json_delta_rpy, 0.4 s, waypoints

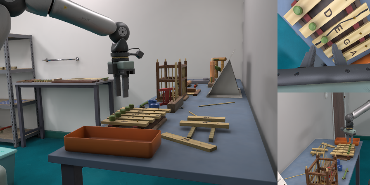R 441 -339 940, 0 0 -100, -52 -86 0, 37. Camera -424 -730 1072, 93 35 -14, 35 -94 -3

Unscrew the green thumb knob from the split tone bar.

{"arm": {"position": {"x": -1.5, "y": -2.5, "z": -61.5}, "rotation": {"roll": 0.1, "pitch": -0.1, "yaw": 0.1}}}
